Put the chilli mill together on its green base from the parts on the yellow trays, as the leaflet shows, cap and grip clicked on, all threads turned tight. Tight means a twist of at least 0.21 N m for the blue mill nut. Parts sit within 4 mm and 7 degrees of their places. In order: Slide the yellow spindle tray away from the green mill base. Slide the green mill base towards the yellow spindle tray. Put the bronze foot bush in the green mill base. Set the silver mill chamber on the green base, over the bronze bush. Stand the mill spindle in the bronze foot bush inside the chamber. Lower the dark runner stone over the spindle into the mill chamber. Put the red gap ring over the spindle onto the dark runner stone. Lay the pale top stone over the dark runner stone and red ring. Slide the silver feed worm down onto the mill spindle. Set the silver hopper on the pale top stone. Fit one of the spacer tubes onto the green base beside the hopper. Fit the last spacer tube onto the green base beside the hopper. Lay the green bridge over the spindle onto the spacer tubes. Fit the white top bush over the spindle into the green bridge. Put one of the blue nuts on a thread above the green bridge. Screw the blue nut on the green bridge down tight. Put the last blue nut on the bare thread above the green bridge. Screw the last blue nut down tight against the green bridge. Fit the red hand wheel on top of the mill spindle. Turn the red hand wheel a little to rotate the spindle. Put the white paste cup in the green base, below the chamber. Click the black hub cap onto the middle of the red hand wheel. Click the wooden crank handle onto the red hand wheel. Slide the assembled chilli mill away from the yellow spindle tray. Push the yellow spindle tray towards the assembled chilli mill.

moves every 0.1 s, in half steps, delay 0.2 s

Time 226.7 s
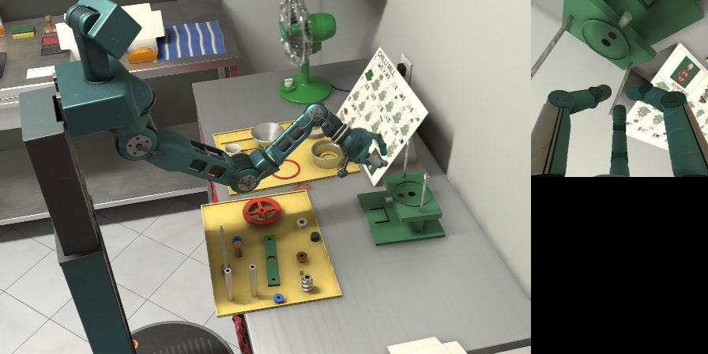C540 R574789607573564526467499595025t500478652i518510652m482510652e473784587

R530482543510508479500
R517488523507506487500
R506496509
hold
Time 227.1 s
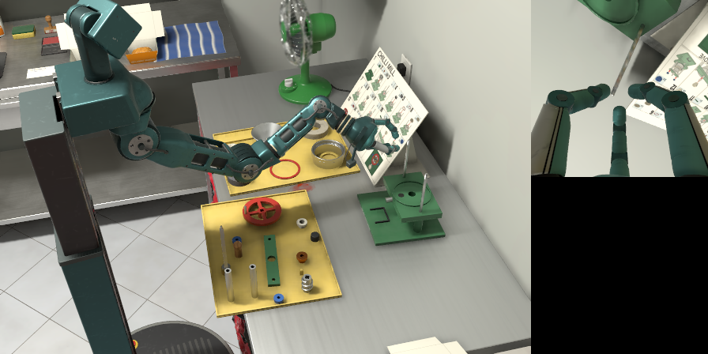C540 R581784616583550525473496596027t500478652i519511652m481511652e474780591

hold
R500504497
R501518499e501518499
R500536500e500536500
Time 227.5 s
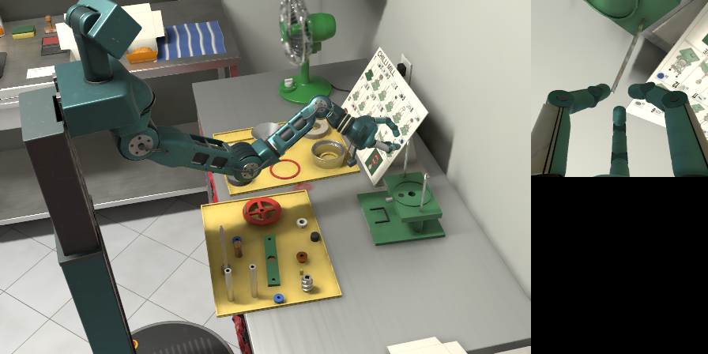C540 R581784616583550525473496596027t500478652i519511652m481511652e473780591

R500550500e500548500
R500554500e499548499
R500552500e499546499
R500544500e500544500
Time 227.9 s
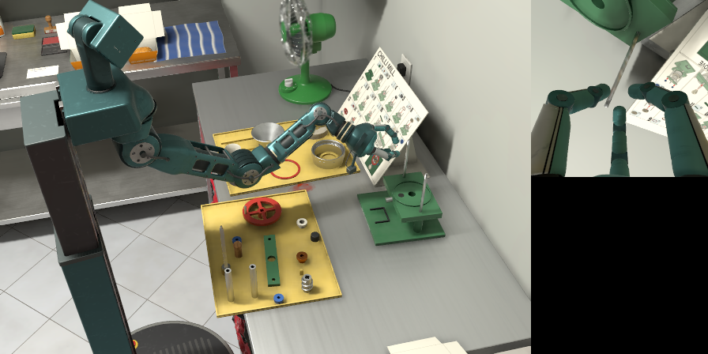C540 R581793616583550525473496596027t500478652i519511652m481511652e473789591

R500536500e501542501
R500526500e504534501
hold
hold
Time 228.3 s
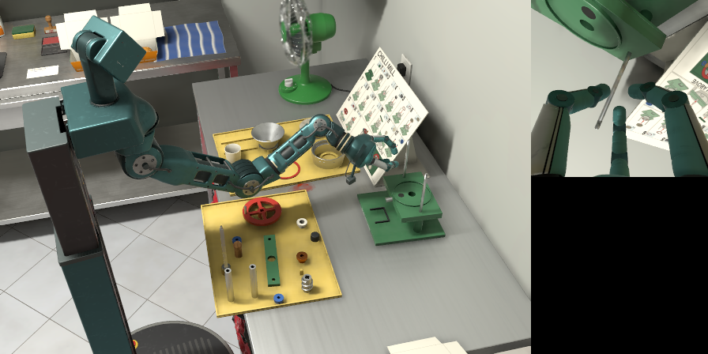C540 R581802616583550525473496596027t500478652i519511652m481511652e473797591

hold
hold
hold
R511508503
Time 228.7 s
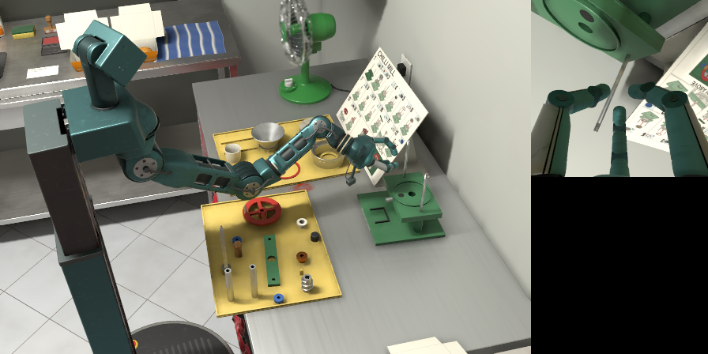C540 R581801616583550525473496596027t500478652i519511652m481511652e474798591

R523516506
R530518508
R527518507
R527514507
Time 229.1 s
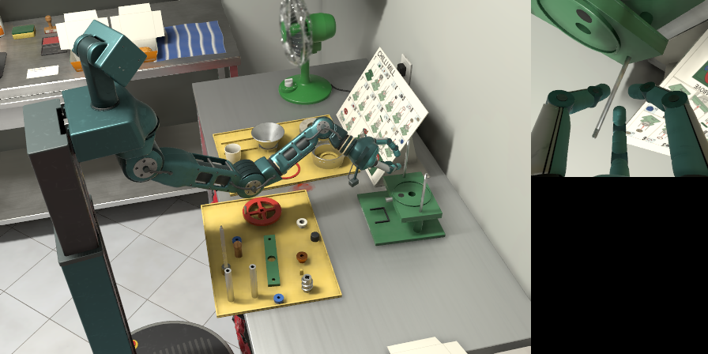C540 R585804617583550525473496596027t500478652i519511652m481511652e475795592

R524514507
R524512507
R524514507
R524514507
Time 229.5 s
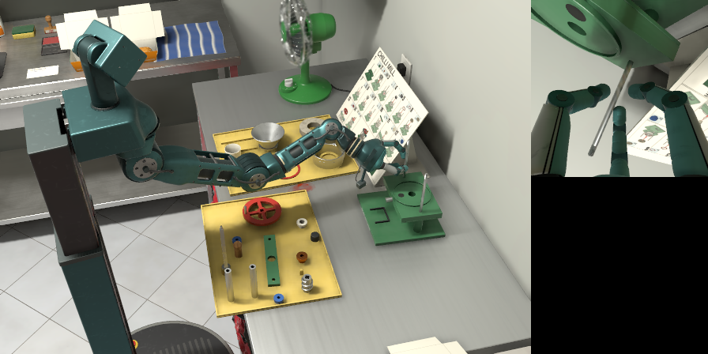C540 R590807619583550525473496596027t500478652i519511652m481511652e479789593

R520514506
R513508504
R504502501
hold
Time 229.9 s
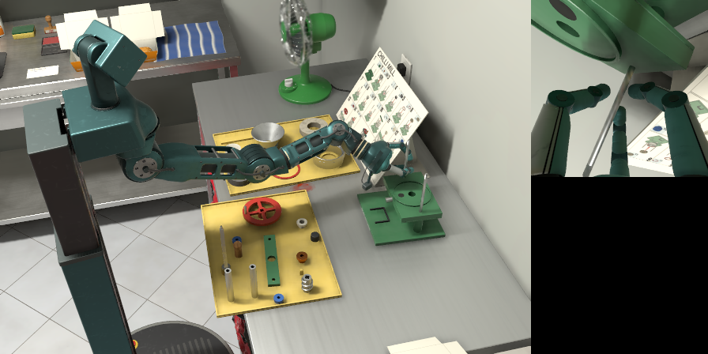C540 R594810620583550525473496596027t500478652i519511652m481511652e482783594

Rt500503500i498499500m502499500
Rt500505500i496498500m504498500
Rt500505500
Rt500505500i496498500m504497500
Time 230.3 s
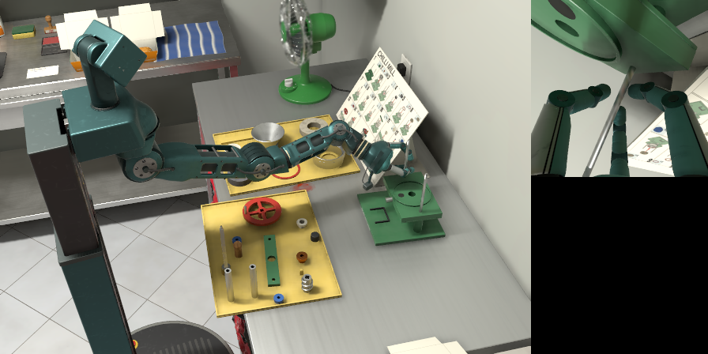C540 R594809620583550525473496596023t500480652i517510652m483510653e482782594

Rt500505500i496498500m504497500
Rt500505500i496498500m504497500
Rt500505500i496497500m505497500
Rt500505500i496497500m505497500
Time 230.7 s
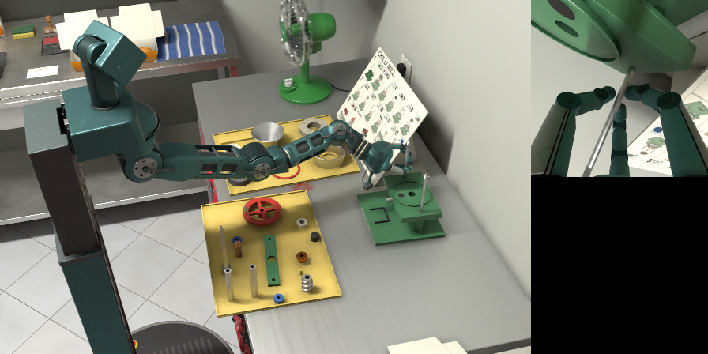C540 R594809620583550525473496596012t500486653i513507653m487507653e482783594

Rt500505500i495497500m505497500
Rt500505500i495497500m505497500
R500500500t500500499i495497500m505497500
Rt500506497i493496496m507496496
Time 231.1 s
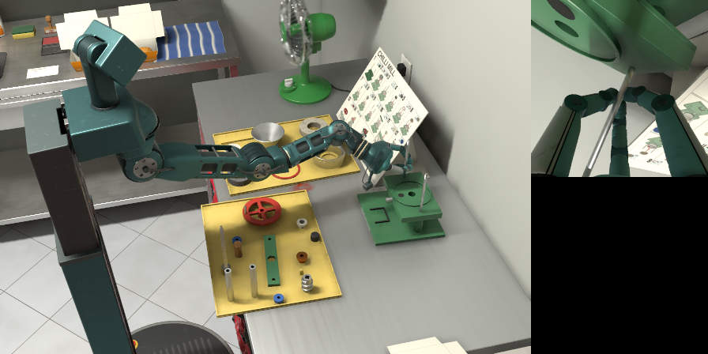C540 R594810620583550525473496596002t500491653i509505653m493504653e482783594

Rt500516490i480489485m519489485
Rt500526483i470483473m529483473
Rt500528481i468481470m532482470
hold
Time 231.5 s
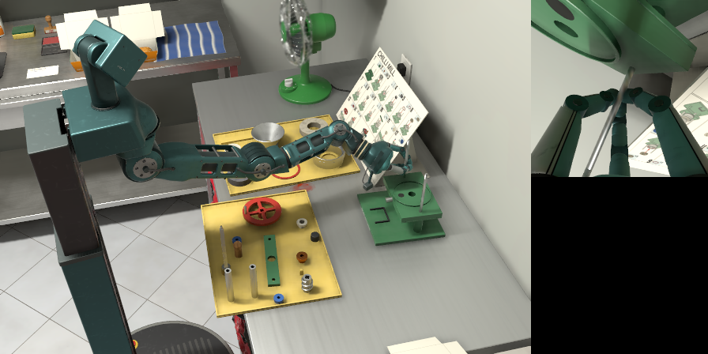C540 R594810620583550525473496596000t500493652i506504652m495503652e482782594

Rm531482471
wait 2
R493492498
R489488497
R487484496
R483480494
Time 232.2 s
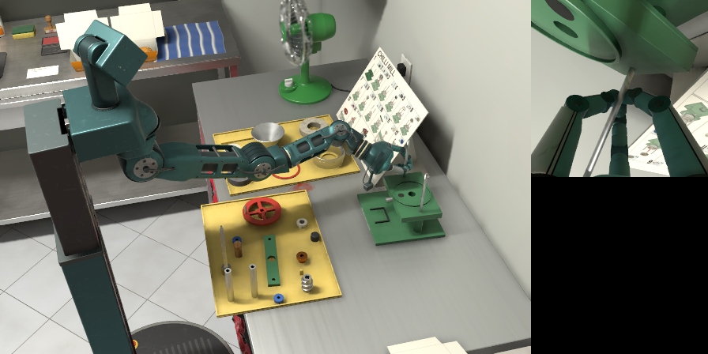C540 R594810620583550526473496596000t500493652i506503652m495503652e481783594

R479480493
R477480491
R476480490t500527481
R472478488
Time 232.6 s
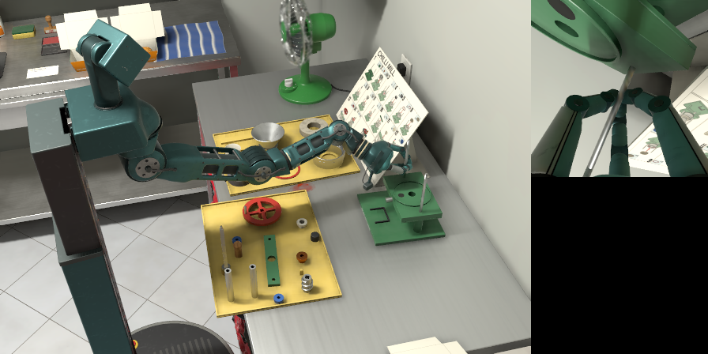C540 R594809620583550526473495596000t500493652i506503652m495503652e480786593

R469478488
R466480485499502501500
R463480485
R462480484
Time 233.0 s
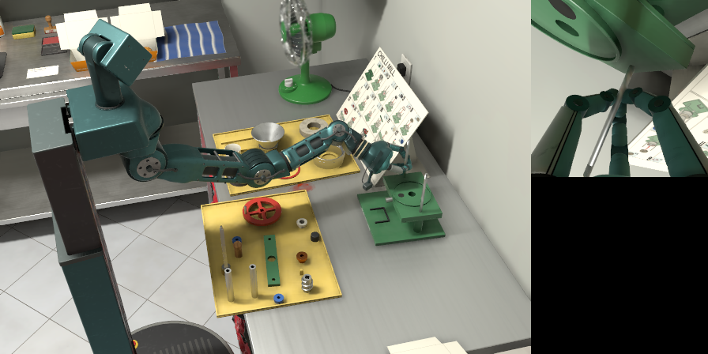C540 R593809620583550526472495596000t500492653i506504652m496502651e480788593

R461480482497502500500
R461480480
R461478480
R462478478
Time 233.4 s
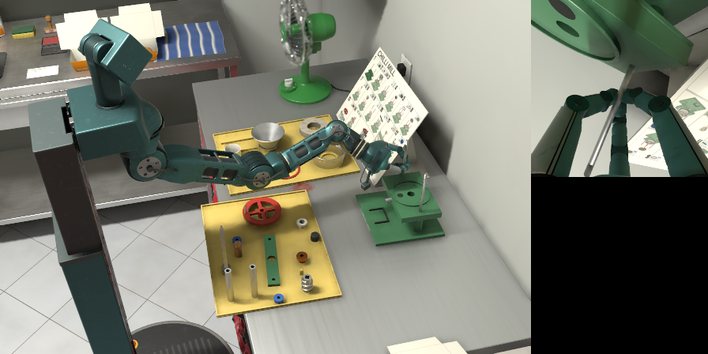C540 R592809620582550527472495596000t500492653i507504652m496502651e478790593

R461478477
R461478474
R462478473
R465476473
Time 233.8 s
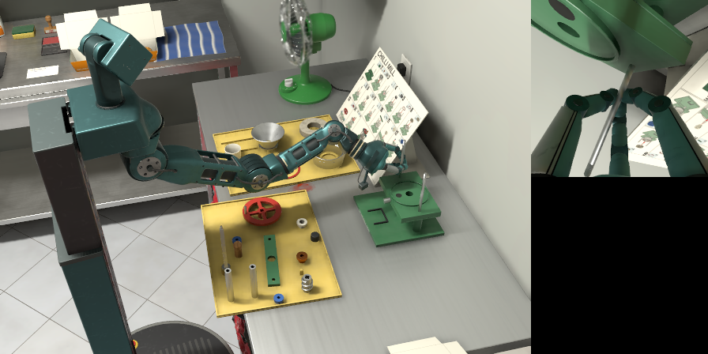C540 R590809620582550527472495596000t500492653i507504652m496502651e477792592

R467476468
R467476468497504500500
R465476467
R465476467497504500500t500529480i467481469
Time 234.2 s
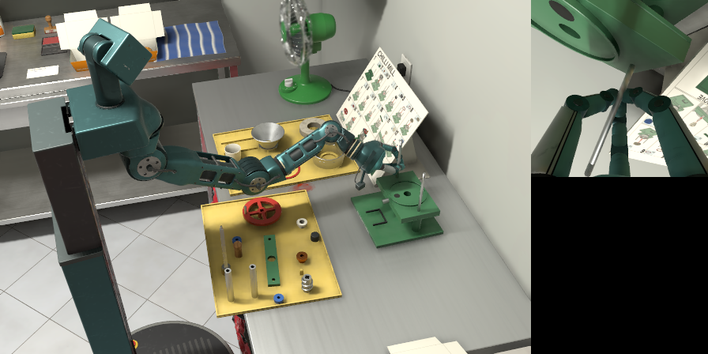C540 R588809620582551527471495596000t500492653i507504653m496502651e476794592

R467476466
R468474464497504500500
R468474464
R468474464497504500500
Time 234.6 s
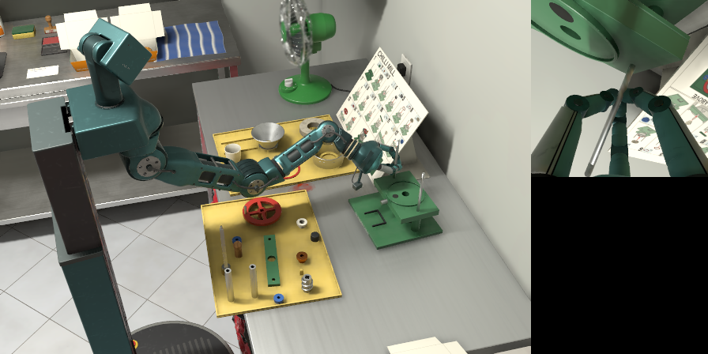C540 R585809619581551527471495596000t500492653i507504653m496502651e475796591

R468474464
R468474464
R469472463
R469472463
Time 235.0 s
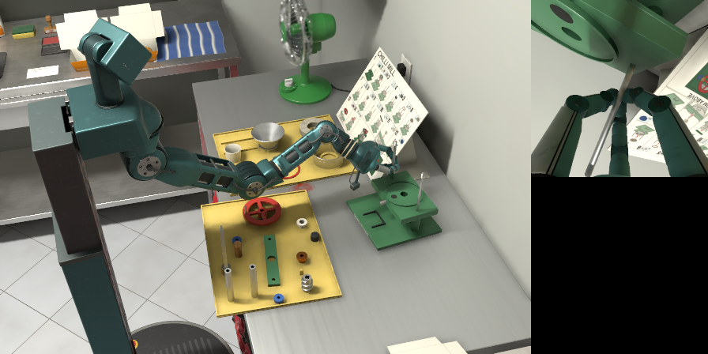C540 R583808619581552527471495596000t500492653i507504653m496502651e474798591

R469472460
R469472460
R469472460
R472472460
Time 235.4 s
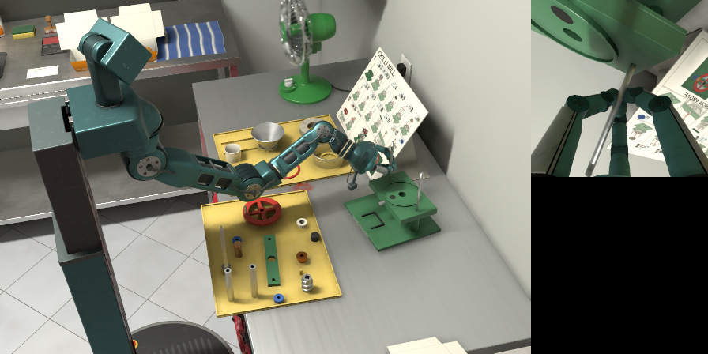C540 R581808618581552527471495596000t500492653i508504653m497502651e472800591

R472470460m530483471
R471470459497504500500
R471470459
R471470459i466480468m529483472
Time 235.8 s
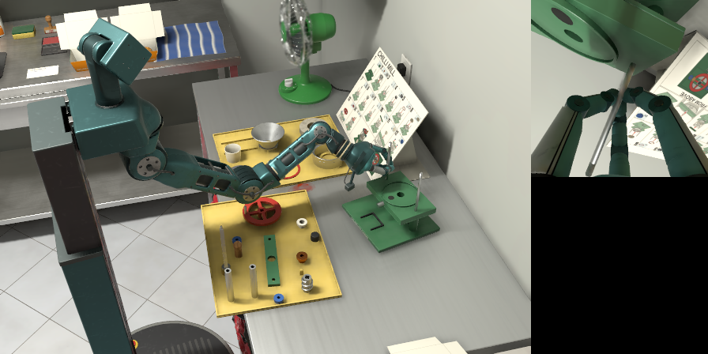C540 R579808618581553527471495596000t500493653i508504653m497501651e471801590

R471470459
R471472459
R474472459t500528480
R474472459
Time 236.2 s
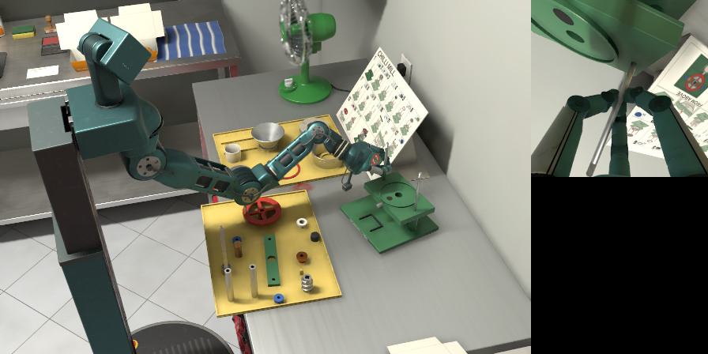C540 R577808617580553527471495596000t500493653i508505653m498501651e470802590

R472470457
R472470457
R472472457
R472472457m530483471
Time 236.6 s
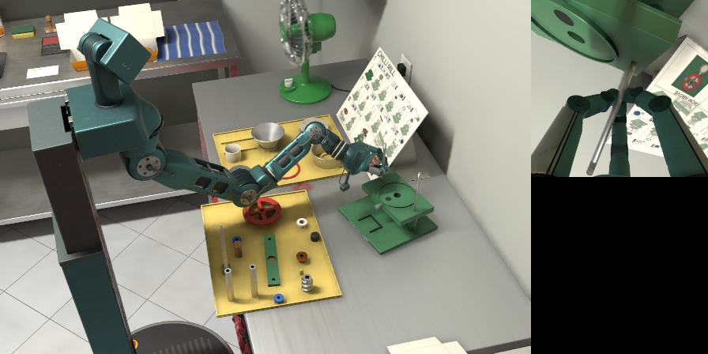C540 R576807616580553527471495596000t500492653i508505653m497502651e469804589

R472472457
R475472457
R475472457497506500500
R475472457
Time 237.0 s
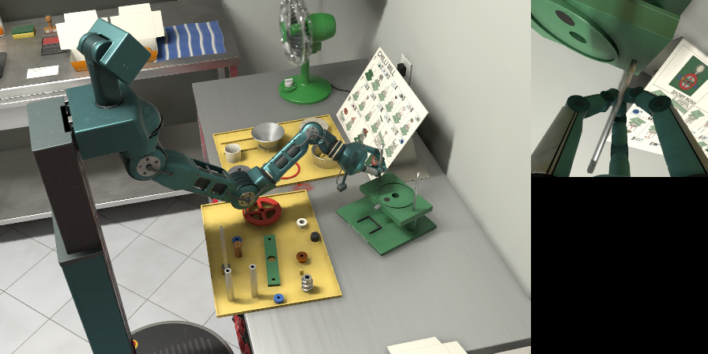C540 R573807615580553527471495596000t500492653i508505653m497502651e468805589

R472472457
R472474457
R472474457
R474474456
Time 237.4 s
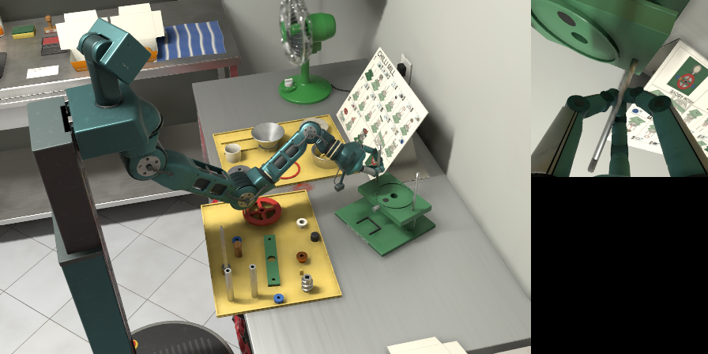C540 R572807615580554527472495596000t500492653i508504653m497502651e468806589

R474472456
R475472457
R475474457
R475474457
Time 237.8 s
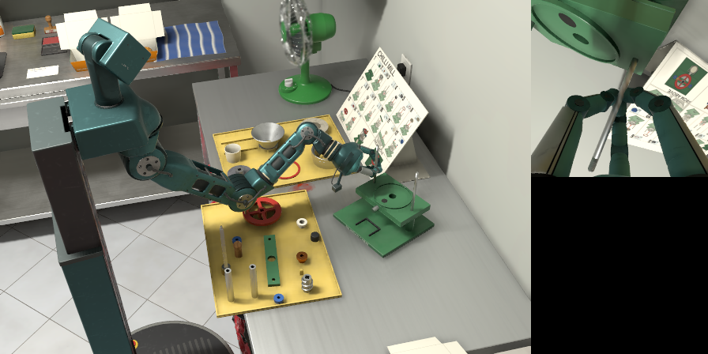C540 R570806614580554527471495596000t500492653i508505653m497502651e467807588

R472474457
R472474457
R472474457497504500500
R474474459
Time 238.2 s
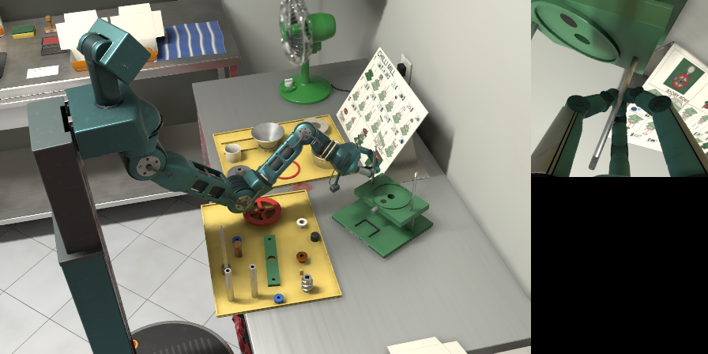C540 R568806613580554527472495596000t500492653i508505653m497502651e466808588

R472474457
R472474457
hold
hold
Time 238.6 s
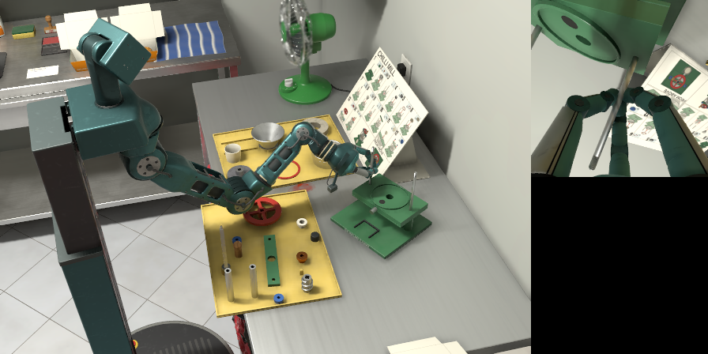C540 R566806612579555527471495596000t500492653i508505653m497502651e465809587

hold
hold
R490482473
R495490483
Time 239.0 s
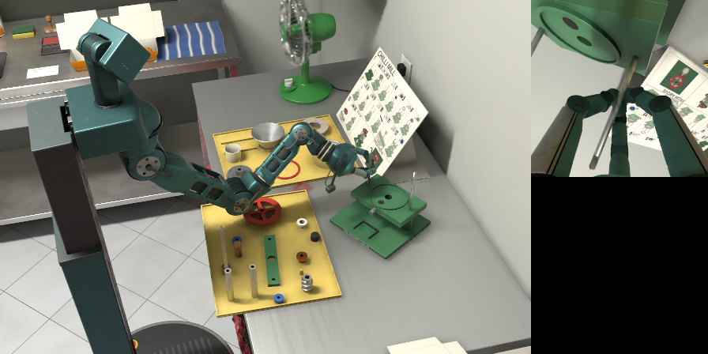C540 R565806612579555527471495596000t500492653i508505653m497502651e465809587

R500498492
R503504497t500523485i472484478m523487481
R501504499t500509496i489494494m507496496
R501502499t500498500i502501500m495503502
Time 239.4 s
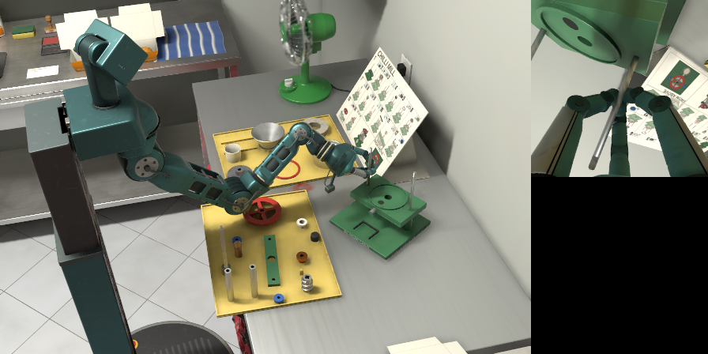C540 R566806612580554525473495596000t500492653i507504653m497502651e465809588

R501502499t500493499i506504499m491505501
Rt500488499i510506499m487508501
Rt500488499i513507499m486508500
Ri512507500m490506501
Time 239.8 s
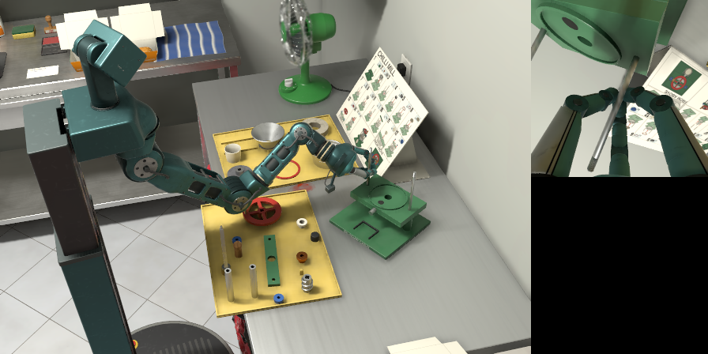C540 R566806612580554525473496596006t500488653i511506652m492505652e465808589

Rt500496500i505503500
Ri500500501
R500500500
R500500497
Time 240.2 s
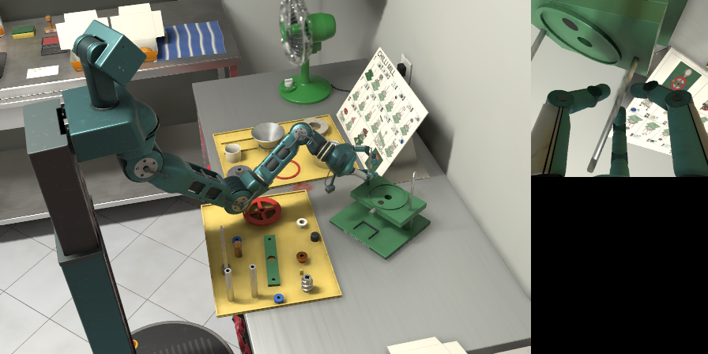C540 R566806612580554525473496596031t500477653i521512653m480512653e465809589

hold
hold
R486490497
R470480492
R459472489
